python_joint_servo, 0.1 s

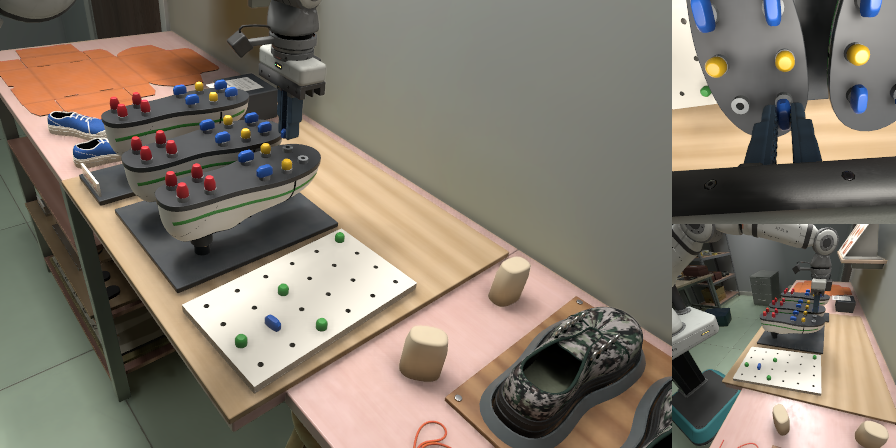R joints -29 50 55 0 76 13, 666 341 184, -1 0 -100, -29 96 0, 11. Torso joints 465. Camera 407 -384 558, 36 72 -59, 92 -39 9
arm.servo_j([-0.512, 0.869, 0.958, 0.003, 1.322, 0.218])
arm.gripper.move(0.011)
torso.move(0.465)

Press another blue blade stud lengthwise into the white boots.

arm.servo_j([-0.512, 0.874, 0.978, 0.003, 1.296, 0.218])
arm.gripper.move(0.000)
